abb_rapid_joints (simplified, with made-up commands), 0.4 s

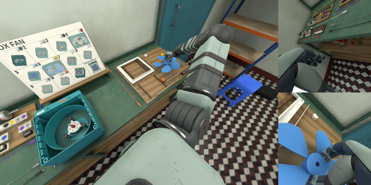R joints 146 58 -34 74 -8 -14 -37, 425 -671 100, 1 0 -100, 90 -44 1, 38, tips 12 12 104, 20 64 105, 5 60 105, -8 36 47. L joints 153 33 -103 127 -58 8 -34, 140 588 170, 0 0 -100, -63 -78 0, 81, tips 13 10 103, 18 -89 104, 3 -89 105, -11 -90 102. Torso joints 719. Base. Head -43 57. Camera 103 -48 639, 40 -37 -84, -68 -74 0
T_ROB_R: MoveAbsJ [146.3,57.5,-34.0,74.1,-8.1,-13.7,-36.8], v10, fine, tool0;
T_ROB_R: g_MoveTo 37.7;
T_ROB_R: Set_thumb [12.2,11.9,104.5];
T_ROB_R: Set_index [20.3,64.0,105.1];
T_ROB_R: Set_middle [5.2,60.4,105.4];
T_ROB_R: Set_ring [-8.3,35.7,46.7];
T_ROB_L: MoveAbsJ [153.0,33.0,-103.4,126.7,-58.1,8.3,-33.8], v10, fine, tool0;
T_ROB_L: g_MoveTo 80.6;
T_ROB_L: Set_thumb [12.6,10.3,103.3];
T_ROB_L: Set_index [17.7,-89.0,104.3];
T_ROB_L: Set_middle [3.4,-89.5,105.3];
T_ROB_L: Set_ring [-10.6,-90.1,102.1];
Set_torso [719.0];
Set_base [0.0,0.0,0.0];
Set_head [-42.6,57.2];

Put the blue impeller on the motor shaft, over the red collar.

T_ROB_R: MoveAbsJ [155.4,48.4,-39.1,94.9,-12.5,-7.6,-43.3], v300, fine, tool0;
T_ROB_R: g_MoveTo 22.7;
T_ROB_R: Set_thumb [15.6,46.6,93.3];
T_ROB_R: Set_index [18.5,44.7,100.1];
T_ROB_R: Set_middle [4.4,42.9,98.5];
T_ROB_R: Set_ring [-8.2,35.7,46.6];
T_ROB_L: MoveAbsJ [153.0,33.0,-103.4,126.7,-58.1,8.2,-33.7], v10, fine, tool0;
Set_base [-0.1,0.0,0.0];
